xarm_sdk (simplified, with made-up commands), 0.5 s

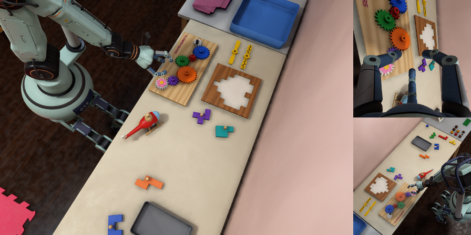R 369 277 172, 62 47 -63, 77 -52 37, 51, tips 0 -34 146, 29 17 147, -29 17 146. Base. Camera 683 -237 982, -17 35 -92, 88 47 2
arm.set_servo_cartesian([368.6, 276.7, 171.6, 149.4, -42.9, 78.1])
arm.set_gripper_position(304)
arm.move_thumb(0.0, -33.9, 146.5)
arm.move_index(28.6, 16.6, 146.7)
arm.move_middle(-28.7, 16.8, 146.4)
base.move(0.0, 0.0, 0.0)

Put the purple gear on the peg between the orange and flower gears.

arm.set_servo_cartesian([367.0, 275.1, 174.6, 149.4, -42.9, 78.1])
arm.set_gripper_position(305)
arm.move_thumb(0.0, -34.5, 146.6)
arm.move_index(28.5, 16.5, 146.6)
arm.move_middle(-29.0, 16.9, 146.4)
